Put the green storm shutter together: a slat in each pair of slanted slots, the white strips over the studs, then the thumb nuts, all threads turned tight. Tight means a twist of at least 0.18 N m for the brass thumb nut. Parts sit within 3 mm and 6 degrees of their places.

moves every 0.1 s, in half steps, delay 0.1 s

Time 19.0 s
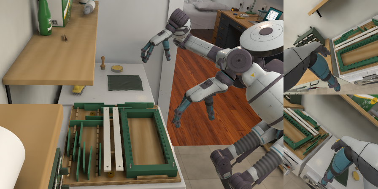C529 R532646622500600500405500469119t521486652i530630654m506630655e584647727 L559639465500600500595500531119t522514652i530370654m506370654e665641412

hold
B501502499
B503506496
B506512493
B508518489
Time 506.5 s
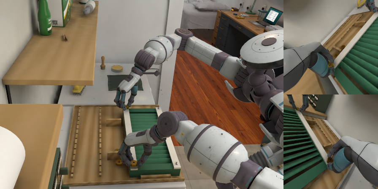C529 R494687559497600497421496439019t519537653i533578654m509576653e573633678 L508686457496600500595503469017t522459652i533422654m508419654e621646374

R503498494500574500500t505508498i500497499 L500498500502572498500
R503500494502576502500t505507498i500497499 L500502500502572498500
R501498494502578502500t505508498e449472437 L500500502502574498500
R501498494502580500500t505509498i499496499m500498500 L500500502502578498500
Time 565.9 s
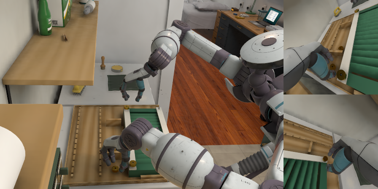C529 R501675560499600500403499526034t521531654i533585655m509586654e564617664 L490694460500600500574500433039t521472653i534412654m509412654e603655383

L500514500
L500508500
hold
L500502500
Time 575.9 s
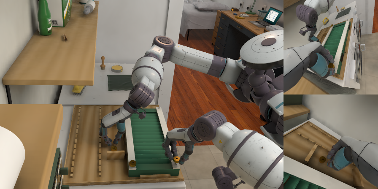C529 R483696497501600500400501492006t521545653i533572655m509572655e537627612 L549682461500600500572500431019t521464654i534425654m509423654e648650366

R500476500500472500500t500489500i500511500m500511500
R500478498498468500500t500489500i500511500m500511500
R503486492498468500500i500507500e504500519
R504496486500468500500e503502512
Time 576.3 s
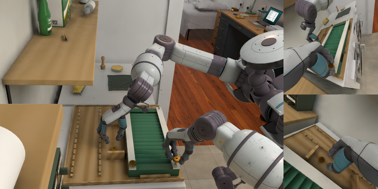C529 R483692497500600500404500472031t521533653i534584655m509584655e538627617 L549682461500600500572500431019t521464654i534425654m509423654e648650366

R506502481500468500500e500506504
R506508481500470500500
R506508481498472500500
R506508485498478500500
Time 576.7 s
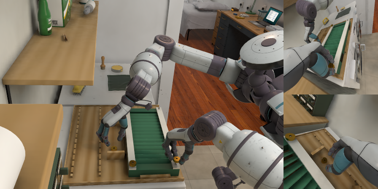C529 R484692493499600501413500450038t521529653i534587655m509588655e538628618 L549682461500600500572500431019t521464654i534425654m509423654e648650366

R503506490500486500500
R501502494500492500500
hold
hold
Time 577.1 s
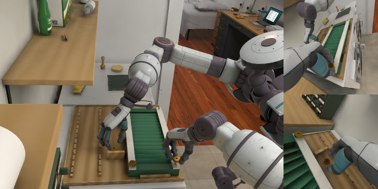C529 R485693491499600500420500440039t521529653i534588655m509588655e538631618 L549682461500600500572500431019t521464654i534425654m509423654e648650366

hold
R502504498
R503512494498498498500
R503518492
R500522496
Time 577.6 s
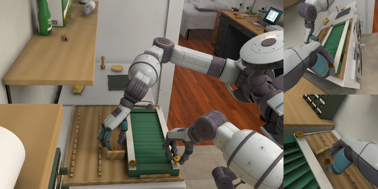C529 R485694490500600500421500439039t521529653i534588655m509588655e538632618 L549682461500600500572500431019t521464654i534425654m509423654e648650366

R500518498
R500510500
R500504500
hold
